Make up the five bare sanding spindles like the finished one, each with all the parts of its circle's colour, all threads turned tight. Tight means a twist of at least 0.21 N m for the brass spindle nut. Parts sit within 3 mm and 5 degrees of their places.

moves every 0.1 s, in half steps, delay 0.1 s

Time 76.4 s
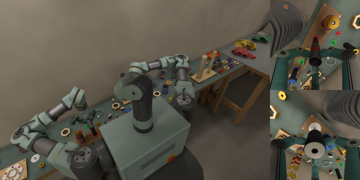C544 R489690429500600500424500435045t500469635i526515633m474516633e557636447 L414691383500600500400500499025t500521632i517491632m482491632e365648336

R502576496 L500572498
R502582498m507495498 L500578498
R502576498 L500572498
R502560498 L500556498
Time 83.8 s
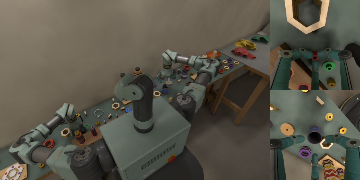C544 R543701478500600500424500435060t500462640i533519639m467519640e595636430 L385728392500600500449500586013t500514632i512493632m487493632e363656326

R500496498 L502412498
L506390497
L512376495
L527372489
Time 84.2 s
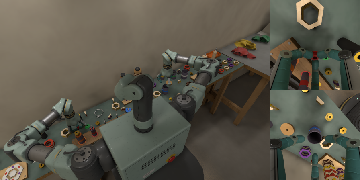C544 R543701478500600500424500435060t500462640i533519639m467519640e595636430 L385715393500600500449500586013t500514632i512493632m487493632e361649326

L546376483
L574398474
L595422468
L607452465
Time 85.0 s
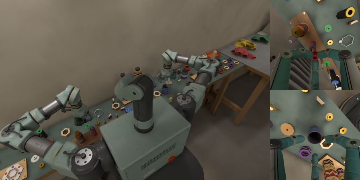C544 R543701479500600500424500435060t500462640i533519639m467519640e595636431 L409688385500600500449500586013t500514632i512493632m487493632e362636333

hold
hold
hold
hold
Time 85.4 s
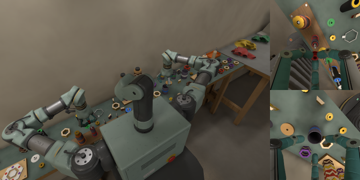C544 R543701479500600500424500435060t500462640i533519639m467519640e595636431 L414689383500600500449500586013t500514632i512493632m487493632e363637335

hold
R500512498 L500514498
R502530498 L500530498
R500554496 L498542498
R500566496 L498542498
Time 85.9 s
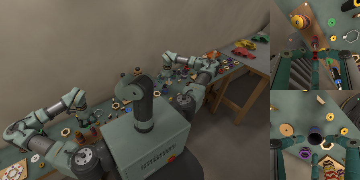C544 R543704479500600500424500435060t500462640i533519639m467519640e595636431 L414692384500600500449500586013t500514632i512493632m487493632e363638335

R500564496 L498538496
R500552498 L500532496e502532496
R500530498 L500520498e504522502
hold
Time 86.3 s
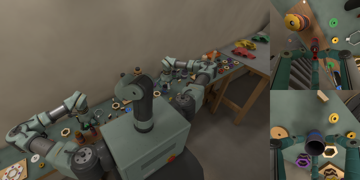C544 R543715479500600500424500435060t500462640i533519639m467519640e594640431 L414698384501600500449500586013t500514632i512493632m487493632e363643334

hold
Rt500502498i496498495m504498495
Rt500506494i496498494m505497494 L500498496
Rt500505494i496498494m504497494
Ri496498497m504498496
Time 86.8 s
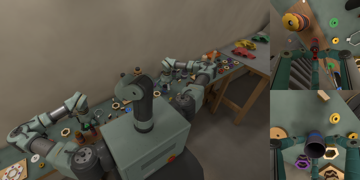C544 R543716479500600500424500435053t500465637i530517636m470517636e593641431 L414699384500600500449500586013t500514632i512493632m487493632e364644335

Ri496498499m504498499
Ri496498499m504498499
Rt500502500i501500500m499500500
Rt500501501i498499499m502499499
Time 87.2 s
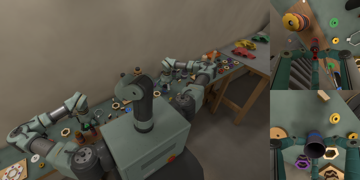C544 R543716479500600500424500435047t500467633i527515633m473515633e593641431 L414699384500600500449500586013t500514632i512493632m487493632e364644334

Rt500502501i494497497m506497497 Lt500495498m509504494
Rt500504500i490495496m510495496
Rt500507498i489495495m511495495
Ri490495496
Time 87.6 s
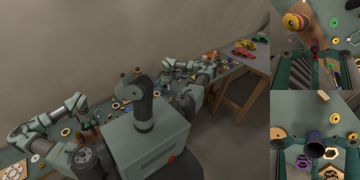C544 R543716479500600500424500435045t500468635i526514632m474514632e593641431 L414699384500600500449500586013t500515632i512493632m487494632e364644334

Rm509496496
hold
hold
R500480496t500506497 L500510498
R500462496 L500520498
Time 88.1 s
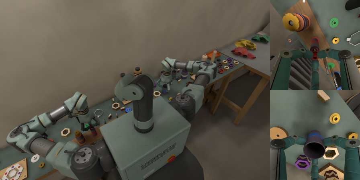C544 R543716479500600500424500435044t500469635i526514632m475514632e593641431 L414699384500600500449500586013t500515632i512493632m487494632e364644334

R500434496 L500528496
R496412496 L500524496
R487392487 L500516498
R473382477 Lt500496498i494504496m506503496
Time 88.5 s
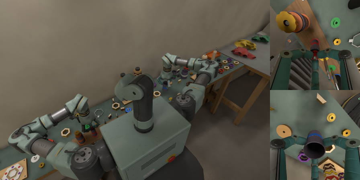C544 R543706478500600500424500435044t500469634i526514632m475514632e594638431 L414704384500600500449500586013t500515632i512493632m487494632e364647334

R453388459 Lt500499499i498501499m502501499
R434402443 L500498496t500501500i501500500m499500500
R416426426e466472522 Lt500502500i502499500m498499500
R405446420 L498496496t500503500i502498500m497498500
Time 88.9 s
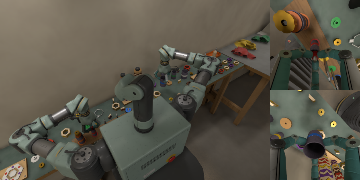C544 R535688472500600501424500435044t500469634i526514632m475514632e594632431 L414704384500600500449500586015t500516632i513493633m486493632e364648334

R400464414 L498482498t500504500i503498500m497498500
R398476412 L496464498t500504500i503498500m497498500
R398482410 L480444504500492500500t500511500i510494500m491494500
R398486410 L457438509500480500500t500513501i512493500m489493500
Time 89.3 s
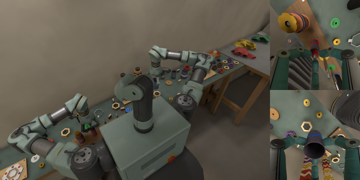C544 R518682458501600501424501435044t500469634i526514632m475514632e586630436 L414701384500600500449500586024t500521633i517491633m483491632e364646334

R398486408498498500500t500507497i491496497m509496497 L421446516500464500500t500510501
R396486409498494500500 L394462523500454500500t500504500
R396488409498490500500 L372476524500450500500
R396490410500486500500 L363486521500454502500
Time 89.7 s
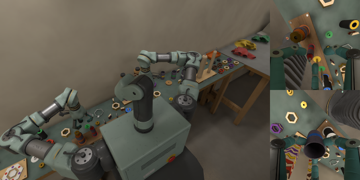C544 R500680443501600500425501434044t500469634i526515633m475515633e572630443 L400693387501600500432501573047t500532633i527484633m473485632e361640330

R398492410500480502500 L362496511502462502500
R400494410500472502500 L362504505502470502500
R407496415498466502500 L363510496500478502500
R415498423498464500500 L362514493500484502500
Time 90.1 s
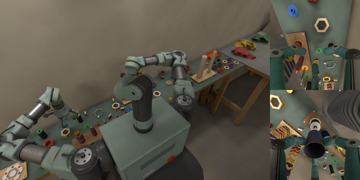C544 R483679428500600501434501425044t500469634i526515633m475515633e552630448 L377693390501600500418500557048t500532633i528484633m472485632e359638322

R433500439500468500500 L364518488500488502500
R451500453500472500500 L364520486
R473500473 L366522484500496502500
R488498485 L370520484500496502500
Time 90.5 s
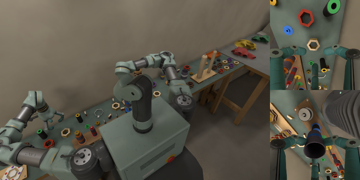C544 R471679418501600501449501414044t500469634i526515633m475515633e534630448 L353696388501600500414500551048t500532633i528484633m472485632e358638317

R500498496 L378518485
L388516486
L408514488500498502500
L430510489
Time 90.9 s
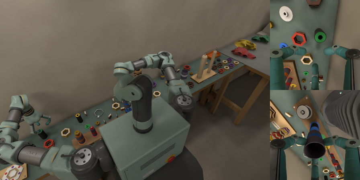C544 R470679417500600500451500413044t500469634i526515633m475515633e532630448 L332700385501600500413501550048t500532633i528484633m472485632e358638319

L461504494
hold
hold
hold
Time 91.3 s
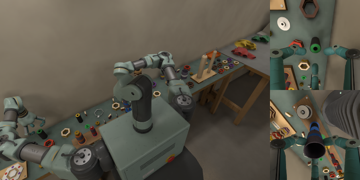C544 R470679417500600500451500413044t500469634i526515633m475515633e532630448 L324702385500600500413500549048t500532633i528484633m472485632e359638323

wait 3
R504498500 L504496500
hold
R506498499
hold
R504498500 L506496499
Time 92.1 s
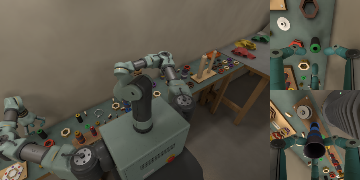C544 R470679417500600500451500413044t500469634i526515633m475515633e532630448 L324701385500600500413500549048t500532633i528484633m472485632e359638323

hold
L504496500
R502506500 L504504500
R504520500 L504518500
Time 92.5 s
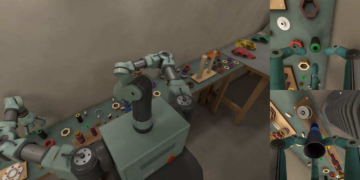C544 R470679417500600500451500413044t500469634i526515633m475515633e532630448 L325701385500600500413500549048t500532633i528484633m472485632e359638323

R504538500 L504538500
R504554500 L504558498
R504560500 L504564498
R504556500 L504558498
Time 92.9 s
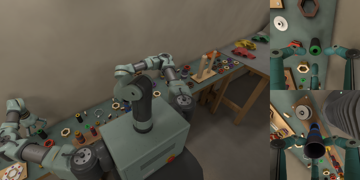C544 R470685417500600500451500413044t500469634i526515633m475515633e532634448 L325707385500600500413500549048t500532633i528484633m472485632e360641323

R504554500 L504540500t500496500i496502500m504502500
R504558500
R502568500 Li496502500m504502500
R502578500 Lt500494500i496502500m504502500
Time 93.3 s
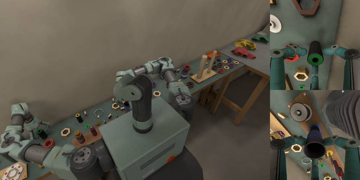C544 R470695417501600500451500413044t500469634i526515633m475515633e533640448 L325716385500600500413500549042t500529633i525485633m475486632e360646324

R502576500 Lt500494500i496502500m504502500
R504566500 Lt500498500i496503500m504502500
R504544500 Lt500500499i499501499m501501499
Lt500498497i495503497m504503497
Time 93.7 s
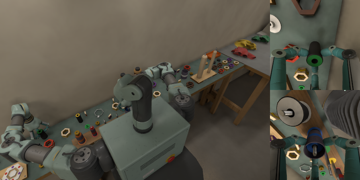C544 R470708417501600500451500413044t500469634i526515633m475515633e534649447 L325716385500600500413500549035t500525633i522487633m478487633e360646324

R502506498 Lt500494496i492505495m507504495
Lt500493497i491505495m509504496
Lm508504496
hold
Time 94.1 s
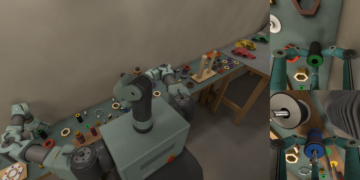C544 R470711417500600500451500413044t500469634i526515633m475515633e534651446 L325716385500600500413500549033t500525632i521488632m479488631e360646324

Rt500505498i493497498m506497498 Lt500495497
Rt500502499i498499499m502499499
Rt500499500i501500500m499500500
Rt500498500i502501500m498501500
